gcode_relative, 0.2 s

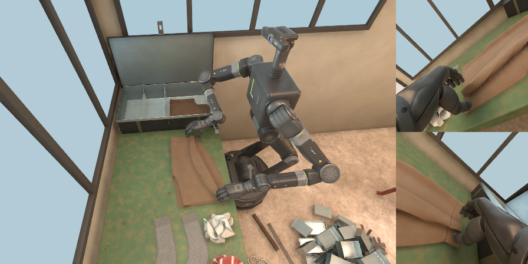R 432 -4 844, 38 0 -93, 93 0 38, 53, tips 15 13 125, 21 81 126, 4 80 125, -12 81 122, -28 83 109. L 308 419 844, 44 -1 -90, -90 -1 -44, 52, tips 15 -13 124, 21 -81 126, 4 -80 125, -13 -81 122, -27 -83 109. Base. Camera 500 866 1933, -8 -63 -77, -99 12 0

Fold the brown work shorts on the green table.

T1 G91 G1 X0.6 Y4.3 Z8.7 A0.1 B1.2 C1.7 S44.6
T1 M100 (thumb) 0.0 6.6 0.3
T1 M100 (index) 0.1 -5.4 0.0
T1 M100 (middle) 0.0 -5.3 0.0
T1 M100 (ring) -0.1 -5.4 0.2
T1 M100 (little) -0.2 -4.9 -0.1
T2 G91 G1 X3.5 Y-3.2 Z8.4 A0.4 B1.5 C-1.0 S43.9
T2 M100 (thumb) 0.0 -6.6 0.9
T2 M100 (index) 0.2 5.7 0.2
T2 M100 (middle) 0.0 5.6 0.0
T2 M100 (ring) 0.0 6.2 0.0
T2 M100 (little) 0.3 4.8 -0.4
